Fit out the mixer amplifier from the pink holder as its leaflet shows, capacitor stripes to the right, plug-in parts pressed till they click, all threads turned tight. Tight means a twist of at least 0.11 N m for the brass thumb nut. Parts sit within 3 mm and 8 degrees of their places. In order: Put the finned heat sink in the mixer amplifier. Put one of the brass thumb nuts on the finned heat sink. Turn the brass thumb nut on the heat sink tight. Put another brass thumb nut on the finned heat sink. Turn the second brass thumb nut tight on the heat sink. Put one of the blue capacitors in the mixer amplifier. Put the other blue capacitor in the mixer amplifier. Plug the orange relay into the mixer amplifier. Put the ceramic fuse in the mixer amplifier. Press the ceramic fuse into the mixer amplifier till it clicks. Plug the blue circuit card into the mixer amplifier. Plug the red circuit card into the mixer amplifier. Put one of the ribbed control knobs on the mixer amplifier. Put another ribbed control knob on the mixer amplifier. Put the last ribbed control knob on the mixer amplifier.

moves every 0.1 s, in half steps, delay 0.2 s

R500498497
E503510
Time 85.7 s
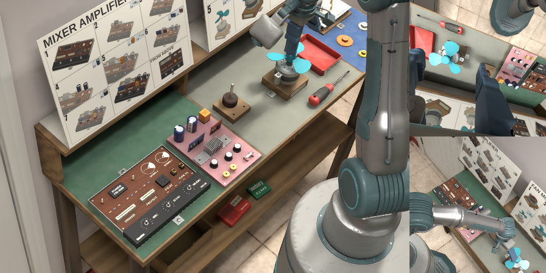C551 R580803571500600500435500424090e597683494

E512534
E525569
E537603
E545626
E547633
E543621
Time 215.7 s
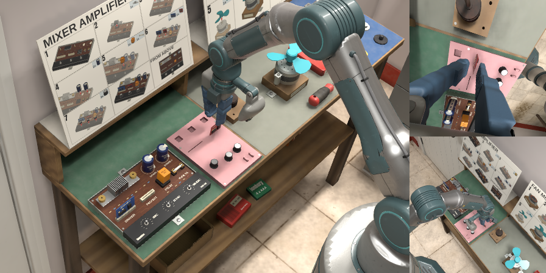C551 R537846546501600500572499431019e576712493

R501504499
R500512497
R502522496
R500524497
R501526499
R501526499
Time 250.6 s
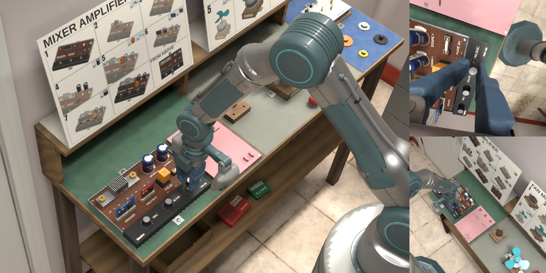C551 R520850494502600499572498431018e562704468

hold
hold
hold
R504498502
hold
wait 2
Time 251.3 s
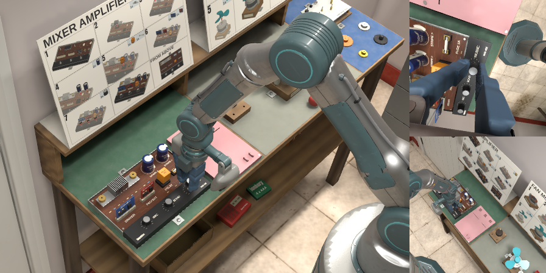C551 R520850494502600499572498431018e562704468

R501500499
R501504499
R500508500
R500510500
R501510499
R501508499500500500500
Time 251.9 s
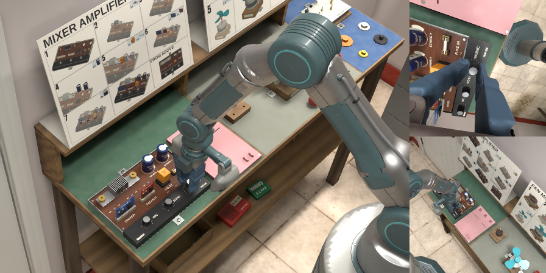C551 R520852495502600499572498431018e561705468

hold
hold
hold
R501506499
R501514499
R501516499
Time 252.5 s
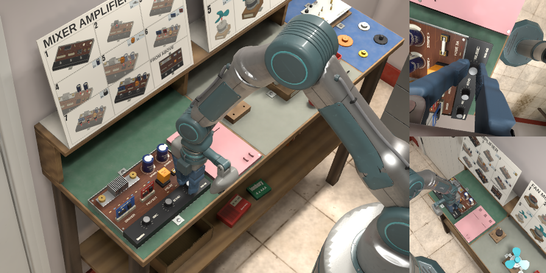C551 R520853494502600499572497431018e560706469

R501516499
hold
hold
hold
R501504499
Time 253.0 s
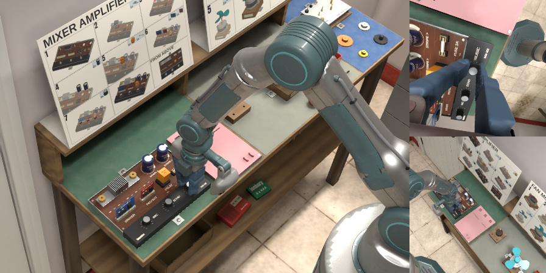C551 R520854495502600499572498431018e559707469

R501494499
R501490499
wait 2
R501490499500500500510
R501490499500500500507
hold
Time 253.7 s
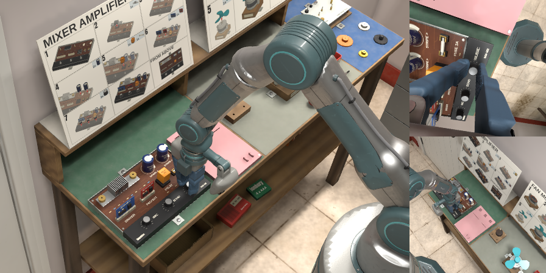C551 R520854495503600498572497431018e560707469

hold
hold
hold
hold
hold
hold
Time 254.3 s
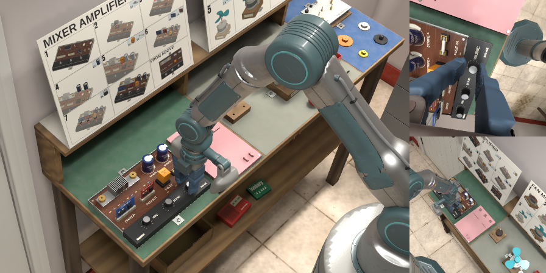C551 R520853494503600498572497431025e560706469

R503494500
R504474499
R504450499
R504422496501500501500
R509408492
R517406483501500501500
R526416478
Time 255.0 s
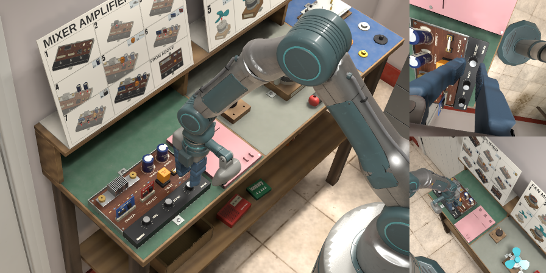C551 R520843494502600499572498431025e564701466

R530442474501500501500
R527466477
R517486483
R507494493
hold
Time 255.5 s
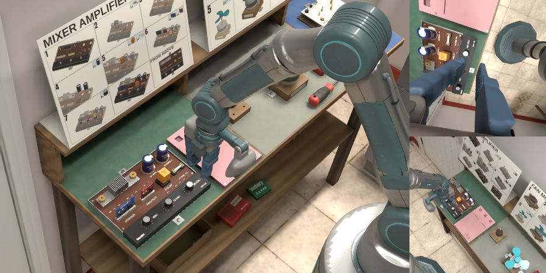C551 R526827489501600500572500431025e576688458

hold
hold
hold
hold
hold
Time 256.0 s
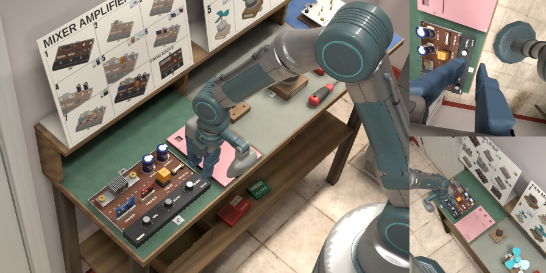C551 R526827488501600500572499431025e577688457

hold
hold
hold
hold
hold
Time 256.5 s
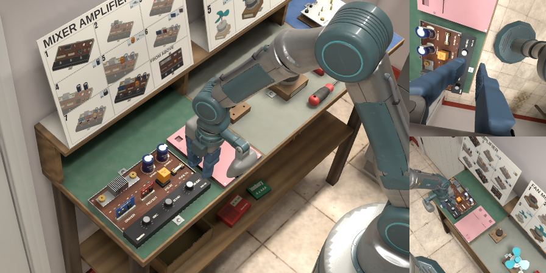C551 R526827488501600500572499431025e577688457

done
